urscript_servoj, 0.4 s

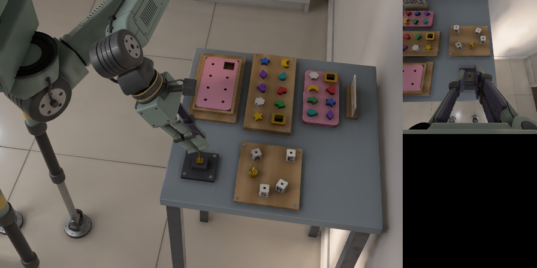R joints -53 107 51 138 -97 -100 95, 582 -106 918, 55 -4 -83, -7 -100 0, 18. Torso joints 488. Camera 670 -766 1781, -7 61 -79, 99 11 -1
servoj([-0.9227, 1.8614, 0.8866, 2.4085, -1.6878, -1.7440, 1.6556])
rq_move(217)
set_torso([0.488])

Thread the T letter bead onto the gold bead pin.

servoj([-0.9241, 1.8487, 0.9083, 2.4281, -1.6678, -1.7349, 1.6453])
rq_move(230)
